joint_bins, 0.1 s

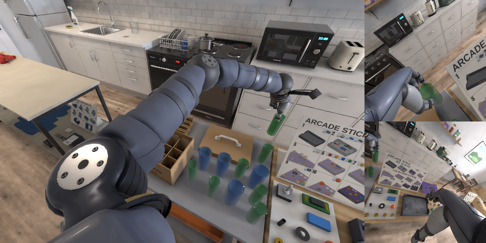R joints 109 57 -68 122 -95 100 -118, 451 -217 1270, 0 0 -100, 100 0 0, 96, tips 15 -12 123, 21 106 124, 4 106 125, -13 107 122, -28 104 102. L joints 99 27 -121 54 89 -41 55, 769 244 1025, 4 -15 -99, -96 -27 0, 23, tips 15 -20 124, 15 -73 125, 7 -44 65, -10 -40 58, -21 -40 53. Torso joints 756. Base. Head 54 42. Camera 99 67 1475, 43 60 -67, 81 -58 0

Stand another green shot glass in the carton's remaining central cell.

128 128 128 128 128 128 128 255 128 128 128 128 128 128 128 128 128 128 128 128 128 128 128 139 139 125 146 126 124 132 21 128 128 128 128 128 128 128 128 128 128 128 128 128 128 128 128 128 128 128 128 128
